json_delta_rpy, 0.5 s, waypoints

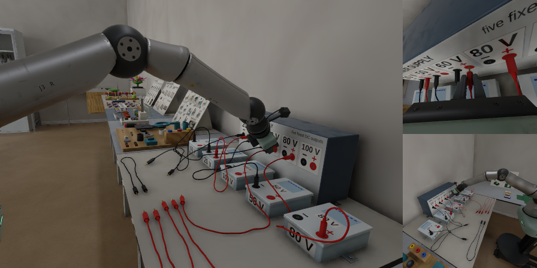R 881 17 124, 70 25 -66, -15 -86 -48, 13. Base. Camera 236 -508 375, 55 80 -25, 83 -56 3

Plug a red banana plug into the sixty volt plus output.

{"arm": {"position": {"x": 8.9, "y": -1.7, "z": -0.1}, "rotation": {"roll": 0.0, "pitch": -0.2, "yaw": -0.2}, "grip": 0.00}}
